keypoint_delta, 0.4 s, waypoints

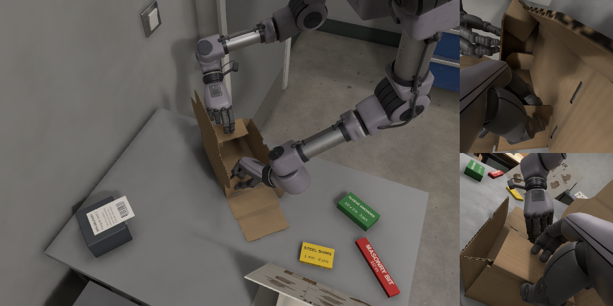R -57 923 848, 6 96 -27, 22 -28 -93, 42, tips 15 21 124, 23 80 124, 5 76 122, -11 40 64, -27 38 57. L -28 987 666, -65 75 -12, 31 12 -94, 0, tips 12 -39 124, 21 -54 125, 5 -50 124, -12 -44 56, -28 -41 51. Base. Camera 1012, -4 78 62, 100 5 0

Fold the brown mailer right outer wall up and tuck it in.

R501497489508491478490517556t503531490i499483499m500486498r500500495l500500498 L501500499502501496499499504t509463480i498521490m500516490r500501500l500501501 B500500500
